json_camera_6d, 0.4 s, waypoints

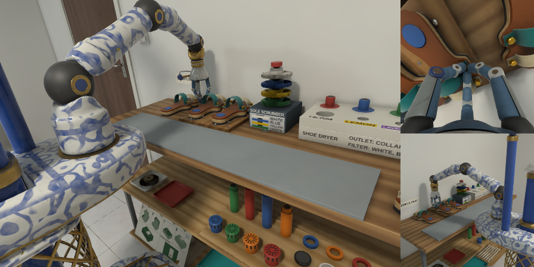R 5 -171 1142, 11 91 40, 20 -41 89, 6, tips 0 -11 145, 8 5 145, -11 6 146. Base. Camera 370, -10 -91 -40
{"arm": {"position": [0.005, -0.171, 1.142], "rotation": [-0.974, 0.015, 0.228, 0.201, -0.414, 0.888], "gripper": 0.006, "thumb": [0.000, -0.011, 0.145], "index": [0.008, 0.005, 0.145], "middle": [-0.011, 0.006, 0.146]}, "base": [0.000, 0.000, 0.000]}

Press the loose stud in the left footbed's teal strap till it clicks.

{"arm": {"position": [0.002, -0.185, 1.135], "rotation": [-0.974, 0.015, 0.228, 0.201, -0.414, 0.888], "gripper": 0.034, "thumb": [0.000, -0.029, 0.147], "index": [0.025, 0.014, 0.147], "middle": [-0.025, 0.015, 0.146]}, "base": [0.000, 0.000, 0.000]}
